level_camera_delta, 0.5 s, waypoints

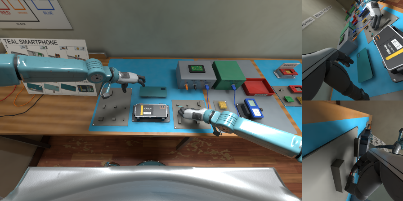R 191 581 308, -5 66 75, -100 -3 -4, 3, tips 17 33 106, 18 58 108, 7 44 68. L -89 485 383, 7 97 23, -94 14 -32, 88, tips 15 5 125, 21 -98 126, 4 -98 125. Base. Head 0 58. Camera 587, 0 85 53, 100 0 0

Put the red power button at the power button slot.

R495468498500500500497t500502499i500497499m500500497 L500500500500500500499t500500500i500500500m500500500 B500500500 E500499
